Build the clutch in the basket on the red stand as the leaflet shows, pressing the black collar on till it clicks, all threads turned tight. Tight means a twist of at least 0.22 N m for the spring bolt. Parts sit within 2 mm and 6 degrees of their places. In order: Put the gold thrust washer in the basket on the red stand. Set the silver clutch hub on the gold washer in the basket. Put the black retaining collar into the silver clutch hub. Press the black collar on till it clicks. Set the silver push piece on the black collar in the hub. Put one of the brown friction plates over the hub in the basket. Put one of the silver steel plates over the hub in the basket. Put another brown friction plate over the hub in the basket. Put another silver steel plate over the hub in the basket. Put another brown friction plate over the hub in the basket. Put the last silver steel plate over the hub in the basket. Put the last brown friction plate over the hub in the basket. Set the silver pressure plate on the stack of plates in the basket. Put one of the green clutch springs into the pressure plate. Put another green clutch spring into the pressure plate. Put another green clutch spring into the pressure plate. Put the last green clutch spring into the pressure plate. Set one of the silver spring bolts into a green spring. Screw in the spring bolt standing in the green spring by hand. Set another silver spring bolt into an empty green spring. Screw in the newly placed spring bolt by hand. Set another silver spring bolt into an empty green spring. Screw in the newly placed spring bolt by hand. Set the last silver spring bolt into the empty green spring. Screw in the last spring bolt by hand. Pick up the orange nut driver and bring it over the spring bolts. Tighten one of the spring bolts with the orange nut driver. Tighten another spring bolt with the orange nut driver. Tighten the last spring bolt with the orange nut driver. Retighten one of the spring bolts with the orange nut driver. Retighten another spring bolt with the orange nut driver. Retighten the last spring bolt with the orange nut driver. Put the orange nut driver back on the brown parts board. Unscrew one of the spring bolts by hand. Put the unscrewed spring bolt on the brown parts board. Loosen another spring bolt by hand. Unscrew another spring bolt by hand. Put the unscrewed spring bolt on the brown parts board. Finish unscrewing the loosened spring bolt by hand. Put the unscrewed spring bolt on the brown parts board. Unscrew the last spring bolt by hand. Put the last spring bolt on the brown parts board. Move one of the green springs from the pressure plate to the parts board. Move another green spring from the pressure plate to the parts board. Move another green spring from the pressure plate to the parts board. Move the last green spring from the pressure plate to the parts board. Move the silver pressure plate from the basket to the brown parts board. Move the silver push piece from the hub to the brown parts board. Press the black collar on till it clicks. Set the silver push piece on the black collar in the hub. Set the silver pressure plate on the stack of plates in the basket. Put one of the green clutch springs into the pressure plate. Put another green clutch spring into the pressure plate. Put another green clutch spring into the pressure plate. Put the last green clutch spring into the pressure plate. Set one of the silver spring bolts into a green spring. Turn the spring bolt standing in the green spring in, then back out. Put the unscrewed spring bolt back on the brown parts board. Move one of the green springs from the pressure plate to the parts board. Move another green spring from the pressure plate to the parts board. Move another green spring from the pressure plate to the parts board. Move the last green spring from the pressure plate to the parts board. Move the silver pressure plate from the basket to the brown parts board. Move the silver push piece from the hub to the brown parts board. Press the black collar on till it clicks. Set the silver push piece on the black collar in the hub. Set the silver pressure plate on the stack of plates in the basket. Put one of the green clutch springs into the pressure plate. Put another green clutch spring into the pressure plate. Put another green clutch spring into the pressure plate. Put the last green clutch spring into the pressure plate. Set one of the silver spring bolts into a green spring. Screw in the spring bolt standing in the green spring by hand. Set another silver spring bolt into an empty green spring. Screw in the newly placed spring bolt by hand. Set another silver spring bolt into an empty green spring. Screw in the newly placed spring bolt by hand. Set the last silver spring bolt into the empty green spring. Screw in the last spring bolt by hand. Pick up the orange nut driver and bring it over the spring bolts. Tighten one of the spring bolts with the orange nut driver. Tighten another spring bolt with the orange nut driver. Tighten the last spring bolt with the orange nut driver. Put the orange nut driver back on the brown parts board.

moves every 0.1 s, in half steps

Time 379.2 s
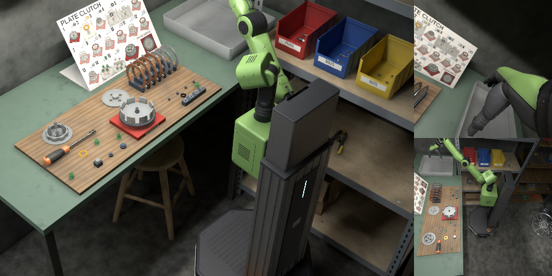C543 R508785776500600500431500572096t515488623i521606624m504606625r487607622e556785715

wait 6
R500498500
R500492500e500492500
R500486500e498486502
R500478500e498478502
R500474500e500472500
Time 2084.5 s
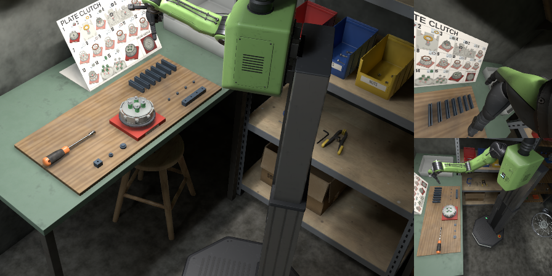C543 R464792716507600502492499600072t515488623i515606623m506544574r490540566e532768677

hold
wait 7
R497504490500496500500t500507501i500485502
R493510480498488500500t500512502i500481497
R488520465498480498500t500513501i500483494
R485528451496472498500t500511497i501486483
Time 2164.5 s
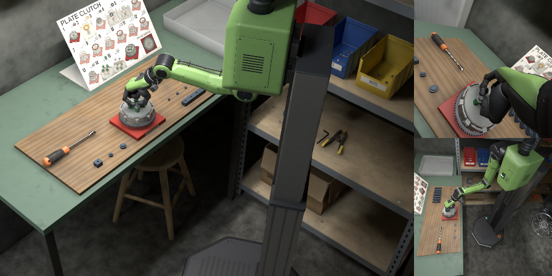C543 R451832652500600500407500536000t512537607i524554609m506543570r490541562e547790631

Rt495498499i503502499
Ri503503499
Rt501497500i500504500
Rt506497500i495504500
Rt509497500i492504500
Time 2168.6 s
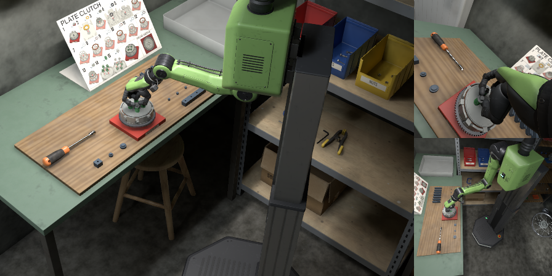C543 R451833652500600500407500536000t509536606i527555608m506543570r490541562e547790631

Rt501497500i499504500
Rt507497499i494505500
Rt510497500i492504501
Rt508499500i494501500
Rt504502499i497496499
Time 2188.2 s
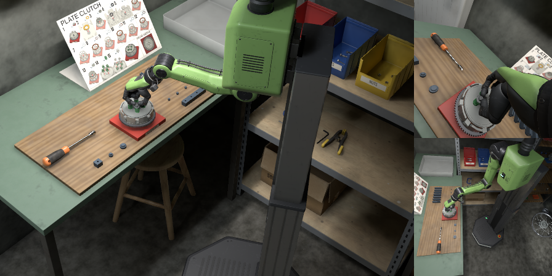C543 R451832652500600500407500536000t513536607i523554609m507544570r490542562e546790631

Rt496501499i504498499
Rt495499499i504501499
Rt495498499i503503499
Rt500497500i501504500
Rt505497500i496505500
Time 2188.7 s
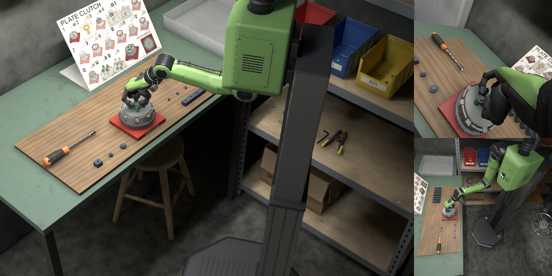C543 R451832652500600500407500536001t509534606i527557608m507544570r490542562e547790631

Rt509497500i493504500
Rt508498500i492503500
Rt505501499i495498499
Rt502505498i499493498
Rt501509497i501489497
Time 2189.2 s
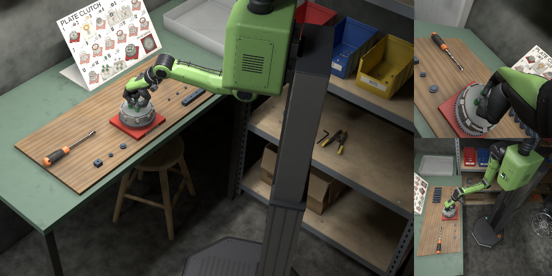C543 R451832652500600500407500536001t518534606i519556607m507544570r490542562e547790631

Rt499508498i502490497
hold
hold
Rt498509496
hold
Rt498509496i501492496
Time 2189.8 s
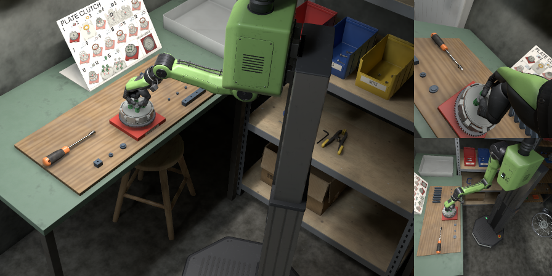C543 R451832652500600500407500536000t516535607i520555609m507544570r490542562e546790631

Rt499510496i502491496
Rt500510496
Rt500510496
Rt497501499i500499499
Rt496499499i502501499
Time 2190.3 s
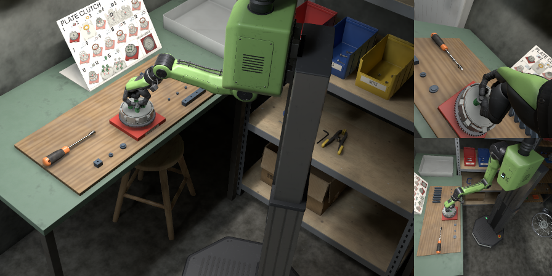C543 R451832652500600500407500536000t512537607i525553609m507544570r490542562e546790631

Rt496498499i503503499
Rt498497500i502504500
Rt503497500i498504500
Rt507497500i493504500
Rt509498500i491503500
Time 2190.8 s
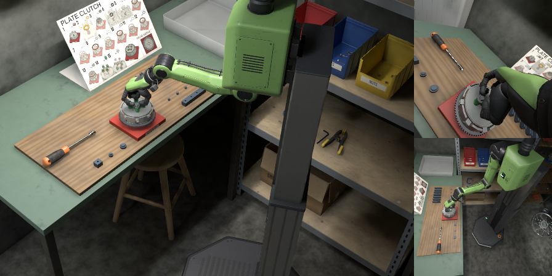C543 R451832652500600500407500536003t512533606i524558608m507544570r490542562e547790631

Rt507500500i494500500
Rt504503499i498496499
Rt501507498i501491498
Rt501509497i502490497
Rt499508497
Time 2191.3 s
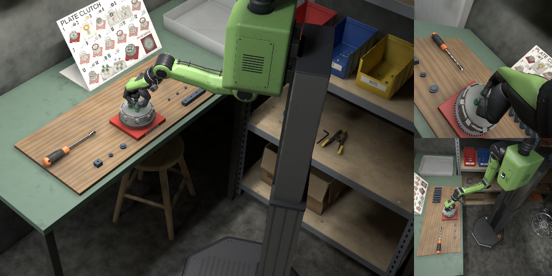C543 R451832652500600500407500536001t519534607i519556608m507544570r490542562e547790631

Rt498508497i501492496
hold
Rt498509496
Rt498509496i502491496
Ri503491496
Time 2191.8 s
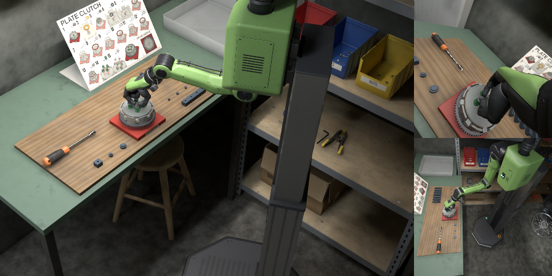C543 R451832652500600500407500536000t516535607i519555609m507544570r490542562e546790631

Rt499510496
Rt499510496
Ri498491495
Rt497500499i502499499
Rt496498499i504502499
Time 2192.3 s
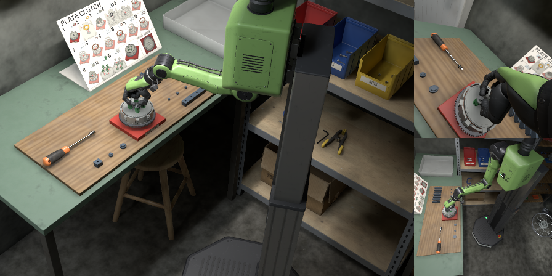C543 R451832652500600500407500536000t511537607i524554609m507544570r490542562e546790631

hold
Rt500497500i500504500
Rt506497500i495504500
Rt509497500i492504500
Rt509499500i493502500
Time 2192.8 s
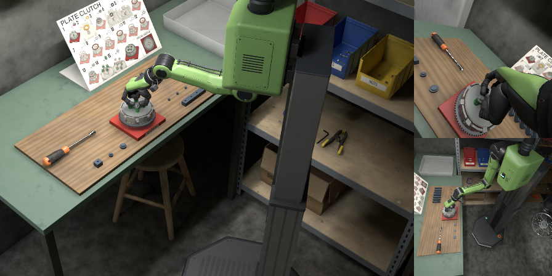C543 R451832652500600500407500536004t514533606i522559608m507544570r490542562e547790631

Rt505502499i496498499
Rt502505498i500493498
Rt500509497i501489497
Rt498508498
Ri501492497
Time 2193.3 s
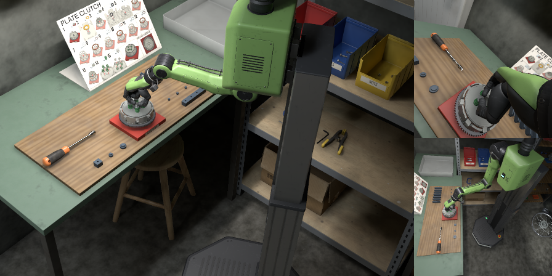C543 R451832652500600500407500536001t518534607i519555608m507544570r490542562e546790631

Ri502492496
Rt499509496
Rt498509496
Rt499510496i502491496
Rt499510496
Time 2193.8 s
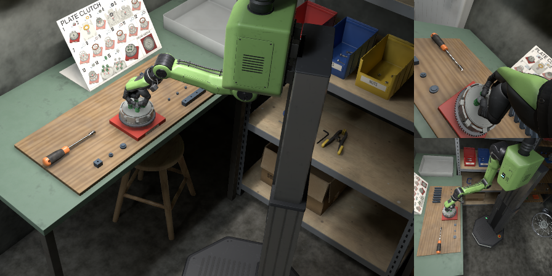C543 R451832652500600500407500536000t515535607i521554609m507544570r490542562e546790631

hold
Rt500510496i497492495
Rt497501499i500499499
R500504500500500498500t496499499i503502499
Rt496498499i504503499
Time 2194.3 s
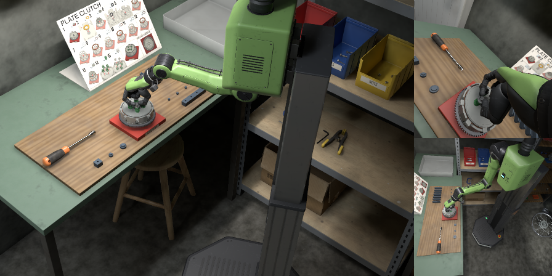C543 R451832652500600500407500536000t510536607i525553608m507544570r490542562e546790631

Rt499498500i502504500
Rt504497500i497504500
Rt508497500i493504500
Rt509498500i492503500
Rt506500500i495499500
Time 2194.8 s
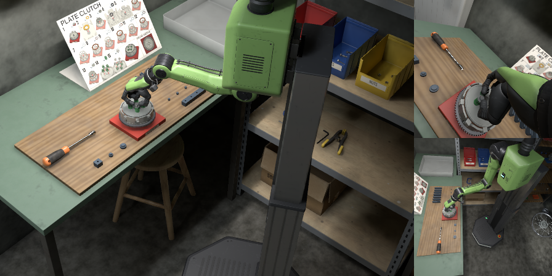C543 R451832652501600500407501536004t516532606i521560608m507544570r490542562e546790631

Rt502504499i498494499
Rt501508498i501490498
Rt500509497i501490497
Rt499508497
Ri502492496
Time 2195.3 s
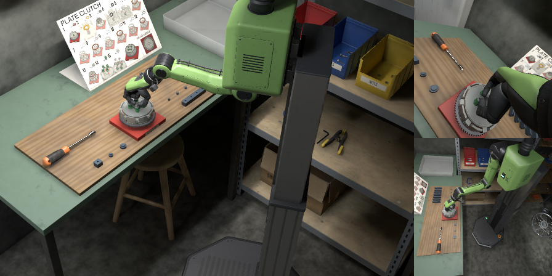C543 R451832652500600500407500536000t518534607i519555609m507544570r490542562e546790631

Rt498509496
hold
Rt498509496i502491496
Rt498510496
hold
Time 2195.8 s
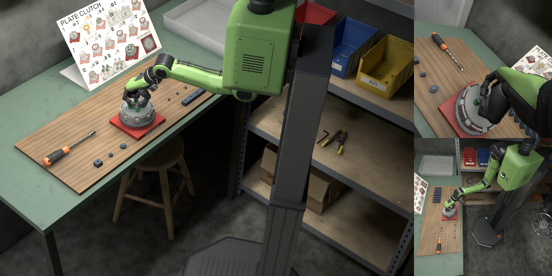C543 R451832652500600500407500536000t515535607i524554609m507544570r490542562e546790631

Ri498492495
R500502502t500510496i497492495
Rt496500499i502501499
Rt494499499i502503500
Rt496498499i502504500
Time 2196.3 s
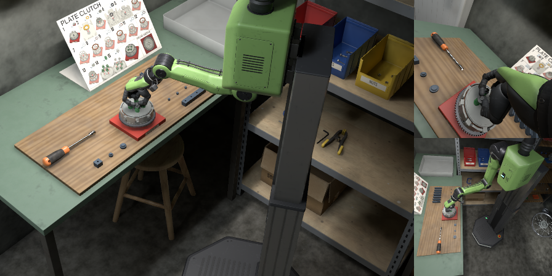C543 R451832652501600500407501536000t510536607i526554608m507544570r490542562e546790632

Rt501497499i499505500
Rt507497500i495504500
Rt510497500i492503500
Rt508499500i493501500
Rt504502499i497497499
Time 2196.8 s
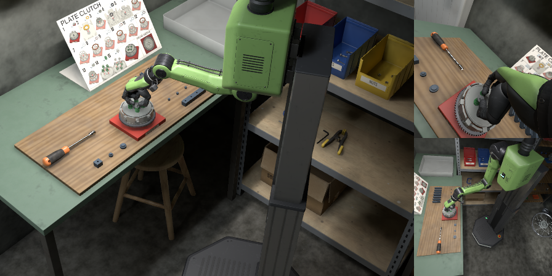C543 R451832652501600500407501536004t518532606i519559608m507544570r490542562e546790632

Rt501506499i500492498
Rt500509498i501489497
Rt498508498
Ri502492496
Rt498508496
